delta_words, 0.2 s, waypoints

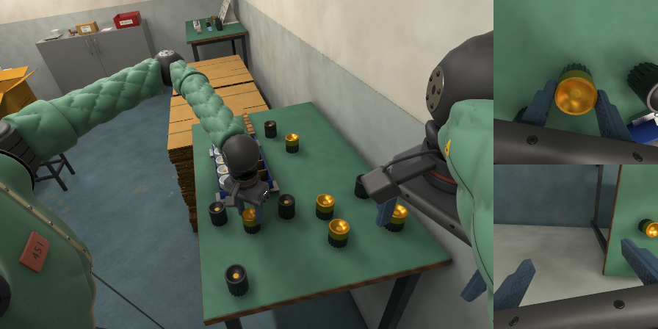R 183 320 213, 0 100 0, -44 0 90, 110. L -58 581 531, 0 100 0, -83 0 56, 49. Base. Camera 638, -7 61 79, 99 12 0

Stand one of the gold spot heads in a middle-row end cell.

R right 0 L up 3 tipaway 0 close 10 B500500500
